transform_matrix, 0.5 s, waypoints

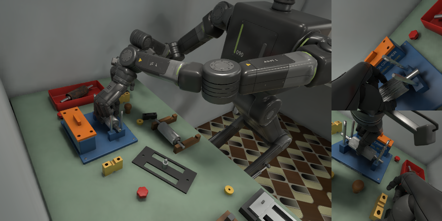R 469 -253 61, -3 16 -99, 99 16 0, 48, tips 15 4 125, 15 90 126, 6 43 74, -10 40 66, -21 39 60. L 576 -98 56, -3 17 -98, -98 -18 0, 20, tips 15 -22 124, 15 -70 125, 7 -45 63, -10 -43 56, -22 -42 51. Base. Camera 725 467 544, -45 -66 -60, -87 47 14
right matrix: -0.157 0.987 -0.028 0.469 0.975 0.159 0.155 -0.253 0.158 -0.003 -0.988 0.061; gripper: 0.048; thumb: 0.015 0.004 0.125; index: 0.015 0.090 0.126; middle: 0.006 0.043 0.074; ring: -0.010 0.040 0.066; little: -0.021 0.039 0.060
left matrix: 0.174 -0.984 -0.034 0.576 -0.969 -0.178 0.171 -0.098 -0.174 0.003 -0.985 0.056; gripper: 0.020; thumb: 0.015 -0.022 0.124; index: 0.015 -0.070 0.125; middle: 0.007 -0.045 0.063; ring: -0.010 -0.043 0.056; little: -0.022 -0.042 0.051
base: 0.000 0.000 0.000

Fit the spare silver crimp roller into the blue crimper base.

right matrix: -0.158 0.987 -0.022 0.469 0.974 0.159 0.160 -0.252 0.161 0.004 -0.987 0.034; thumb: 0.015 0.004 0.124
left matrix: 0.181 -0.983 -0.021 0.576 -0.977 -0.182 0.115 -0.103 -0.116 0.000 -0.993 0.051; gripper: 0.004; thumb: 0.018 -0.052 0.115; index: 0.019 -0.042 0.116; ring: -0.011 -0.042 0.056
